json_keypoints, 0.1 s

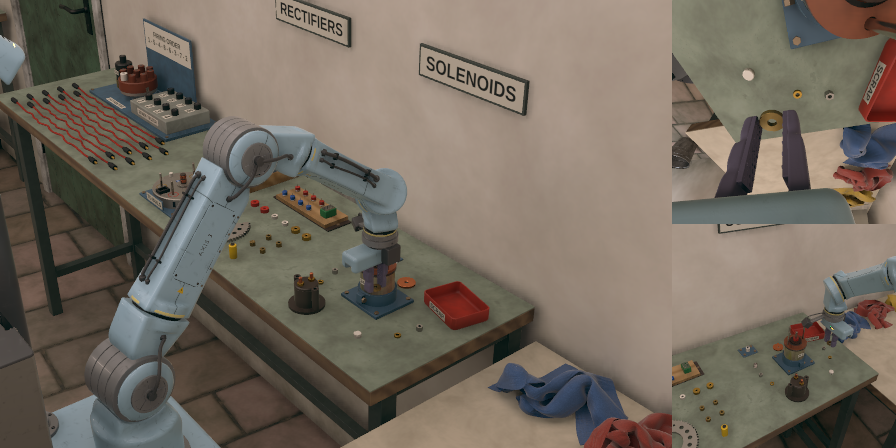R 590 3 114, 0 0 -100, 100 0 0, 21. Camera -399 -1164 1080, 53 70 -48, 79 -61 -1
{"arm": {"points": [590.1, 3.0, 233.5, 569.8, 2.6, 113.5, 610.6, 2.7, 113.6]}}

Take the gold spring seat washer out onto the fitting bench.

{"arm": {"points": [571.0, -18.8, 189.5, 553.1, -18.7, 69.7, 587.5, -18.6, 69.4]}}
